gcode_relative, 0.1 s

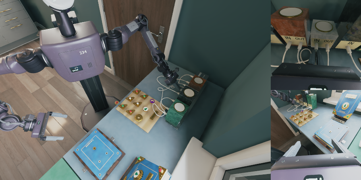R 380 -193 167, 22 79 -57, 96 -27 0, 110. L 351 603 39, 71 37 -59, 45 -89 -1, 5. Base. Camera 769 45 835, -54 25 -80, 41 91 0

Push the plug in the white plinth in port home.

T2 G91 G1 X-0.3 Y-1.0 Z-0.3 A0.0 B0.0 C0.0 S0.2
